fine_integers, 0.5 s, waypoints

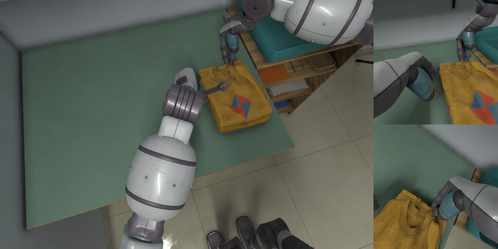R 696 -102 60, -47 8 -88, 88 1 -47, 0, tips 20 48 153, 28 66 155, 6 64 153. L 598 56 75, 1 -43 -90, -100 -9 3, 37, tips 21 -29 153, 30 -87 154, 6 -87 155. Base. Camera 259 241 721, 35 -15 -93, -34 -94 2
69630,-10226,6004,-19281,-19047,4066,0,1982,4799,15263,2824,6577,15461,598,6413,15299,59778,5595,7510,20649,-18741,4395,3733,2135,-2922,15297,2994,-8684,15429,560,-8706,15491,0,0,0

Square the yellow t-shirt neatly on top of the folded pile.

69992,-10206,5995,-19293,-19046,4053,1820,2141,3870,15323,3004,7697,15441,576,7712,15473,59780,5574,7562,20625,-18771,4397,3767,2151,-2892,15301,2990,-8707,15433,563,-8708,15515,12,-10,-1
